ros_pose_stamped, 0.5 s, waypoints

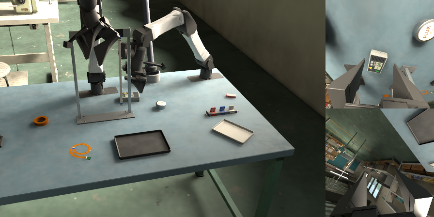R 493 -374 366, 79 10 -60, -52 62 -59, 75. L 186 -117 66, -5 -22 -98, 99 -17 -1, 75. Camera 1526 -534 814, -79 32 -52, 35 94 4
right_pose: {position: {x: 0.4927, y: -0.3745, z: 0.3658}, orientation: {x: -0.409, y: 0.795, z: -0.155, w: 0.420}}
right_gripper: {position: 0.0750}
left_pose: {position: {x: 0.1855, y: -0.1166, z: 0.0662}, orientation: {x: 0.760, y: 0.641, z: -0.088, w: 0.068}}
left_gripper: {position: 0.0750}

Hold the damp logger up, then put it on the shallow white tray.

right_pose: {position: {x: 0.4926, y: -0.3747, z: 0.3658}, orientation: {x: -0.408, y: 0.796, z: -0.155, w: 0.420}}
left_pose: {position: {x: 0.1848, y: -0.1328, z: 0.0619}, orientation: {x: 0.770, y: 0.627, z: -0.087, w: 0.079}}
